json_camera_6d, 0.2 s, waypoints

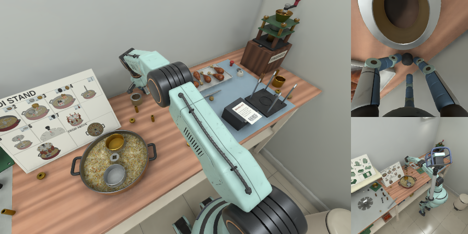R -177 -162 927, 6 34 94, -53 -78 32, 43, tips 0 -27 146, 10 13 154, -39 23 147. Base. Head -32 52. Camera 650, 0 -62 -79
{"arm": {"position": [-0.177, -0.162, 0.927], "rotation": [-0.844, 0.520, -0.130, -0.532, -0.784, 0.319], "gripper": 0.043, "thumb": [0.000, -0.027, 0.146], "index": [0.010, 0.013, 0.154], "middle": [-0.039, 0.023, 0.147]}, "base": [0.000, 0.000, 0.000], "head": [-0.558, 0.907]}

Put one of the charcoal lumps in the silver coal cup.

{"arm": {"position": [-0.177, -0.160, 0.930], "rotation": [-0.844, 0.522, -0.125, -0.532, -0.782, 0.325], "gripper": 0.046, "thumb": [0.000, -0.031, 0.147], "index": [0.013, 0.013, 0.155], "middle": [-0.039, 0.023, 0.147]}, "base": [0.000, 0.000, 0.000], "head": [-0.557, 0.906]}
